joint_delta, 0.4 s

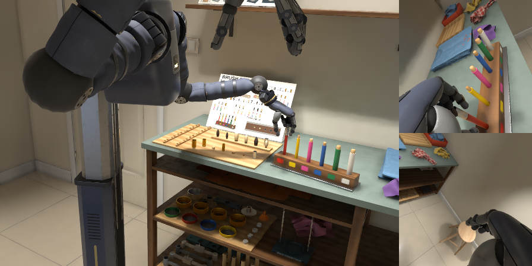R joints -49 80 105 116 98 -107 17, 315 -469 582, 0 0 -100, 100 0 0, 96, tips 15 -12 123, 21 106 124, 4 106 125, -13 107 122, -28 104 102. L joints -1 37 6 100 39 -59 -2, 512 409 146, 8 0 -100, -100 5 -8, 20, tips 15 -22 125, 15 -71 126, 6 -43 73, -10 -41 65, -21 -39 59. Torso joints 851. Base. Camera 282 -1073 643, -7 94 -33, 100 9 3

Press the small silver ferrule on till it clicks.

R498507498500498502506500 L500491490469499526485501t500500500i500500500m500499502r500501500l501500500 B500500500
